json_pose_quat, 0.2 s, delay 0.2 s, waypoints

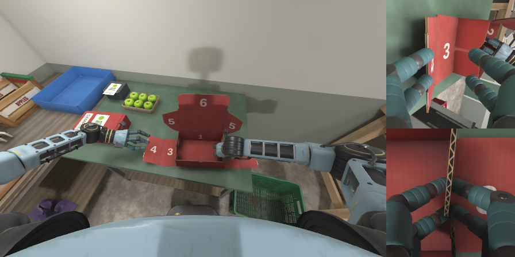R 411 -147 20, 35 -2 -93, -4 -100 1, 0, tips 19 -8 128, 19 5 127, -19 8 126, -19 -5 125. L 437 239 79, 10 -86 -50, 5 -50 87, 38, tips 19 28 131, 19 -27 131, -19 -31 131, -19 27 131. Base. Head 0 55. Camera 123 4 639, 57 0 -82, 0 -100 0
{"right": {"position": [0.411, -0.147, 0.020], "rotation": [0.007, 0.983, -0.019, 0.180], "gripper": 0.000, "thumb": [0.019, -0.008, 0.128], "index": [0.019, 0.005, 0.127], "middle": [-0.019, 0.008, 0.126], "ring": [-0.019, -0.005, 0.125]}, "left": {"position": [0.437, 0.239, 0.079], "rotation": [0.499, 0.865, 0.048, 0.029], "gripper": 0.038, "thumb": [0.019, 0.028, 0.131], "index": [0.019, -0.027, 0.131], "middle": [-0.019, -0.031, 0.131], "ring": [-0.019, 0.027, 0.131]}, "base": [0.000, 0.000, 0.000], "head": [-0.002, 0.958]}

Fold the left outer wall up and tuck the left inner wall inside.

{"right": {"position": [0.411, -0.146, 0.012], "rotation": [0.003, 0.981, -0.019, 0.191], "thumb": [0.019, 0.007, 0.119], "index": [0.019, -0.019, 0.109], "middle": [-0.019, -0.019, 0.110], "ring": [-0.019, 0.019, 0.110]}, "left": {"position": [0.438, 0.247, 0.066], "rotation": [0.457, 0.889, -0.009, -0.003], "gripper": 0.040, "index": [0.019, -0.030, 0.131], "middle": [-0.019, -0.012, 0.128]}, "base": [0.000, 0.000, 0.001]}
